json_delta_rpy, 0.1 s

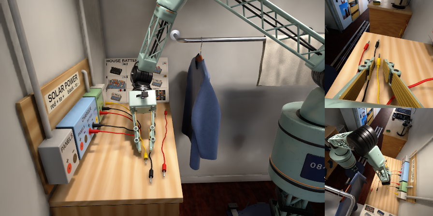R 259 -685 42, 69 28 -67, 37 -93 0, 31. Base. Camera 935 -405 541, -87 -26 -41, -28 96 -2

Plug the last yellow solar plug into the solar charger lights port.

{"arm": {"position": {"x": 2.2, "y": 0.6, "z": -4.2}, "rotation": {"roll": -0.1, "pitch": -0.1, "yaw": 0.1}, "grip": 0.00}}
